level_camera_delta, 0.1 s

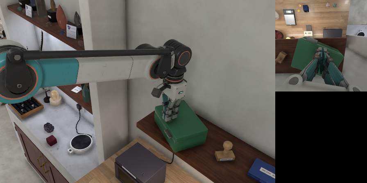R 122 664 747, 0 100 0, -50 0 86, 2. Camera 767, 0 60 80, 100 -1 0

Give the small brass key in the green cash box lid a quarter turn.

R500502500500459500498
